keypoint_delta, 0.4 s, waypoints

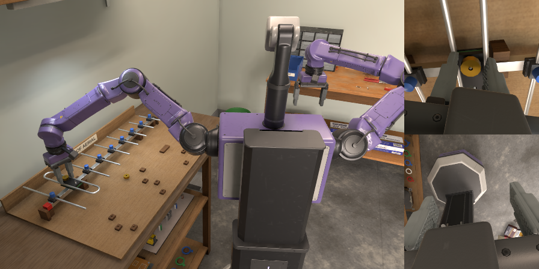R 427 559 1168, 0 100 0, 100 0 -7, 94. L -534 768 955, 0 100 0, 65 0 76, 34. Base. Camera 859, 0 52 85, 100 1 0

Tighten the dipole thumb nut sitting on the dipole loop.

L499500500451499511551499490
